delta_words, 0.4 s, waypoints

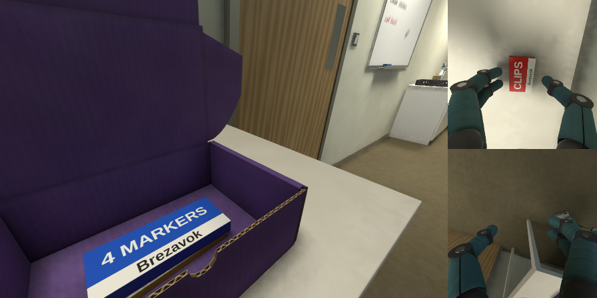R 618 66 150, 0 100 0, -44 0 -90, 84, tips 0 -51 146, 12 50 146, -12 50 146. L -484 166 400, 0 100 1, -46 0 89, 66, tips 0 42 145, 12 -41 147, -12 -41 147. Base. Head 0 24. Camera 198, 0 41 91, 100 0 0

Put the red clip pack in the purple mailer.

R right 0 open 1t500500500i500500500m500500500 L down 18 tipaway 0 close 2t500499500i500501500m500501500 B500500500
